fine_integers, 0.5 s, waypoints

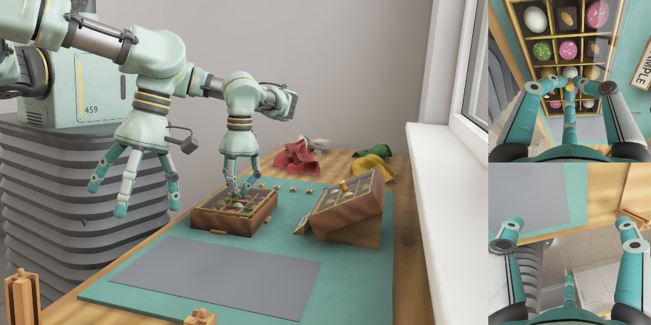R 459 -215 151, -8 -23 -97, -32 -92 24, 142, tips 0 -82 147, 71 41 147, -71 41 147. L 403 153 77, 1 -1 -100, 70 72 0, 9, tips 0 13 146, 11 -6 146, -10 -5 146. Base. Camera 1035 -675 384, -58 78 -22, 80 60 4
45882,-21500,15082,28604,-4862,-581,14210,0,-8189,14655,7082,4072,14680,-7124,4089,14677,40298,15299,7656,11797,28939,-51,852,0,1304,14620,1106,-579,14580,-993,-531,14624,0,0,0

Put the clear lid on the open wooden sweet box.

45884,-21488,15081,28595,-4860,-581,14210,0,-8170,14663,7118,4082,14666,-7121,4075,14684,40325,15259,7205,11795,28944,-58,0,0,462,14171,202,7,14079,-172,154,14114,1,-7,-3
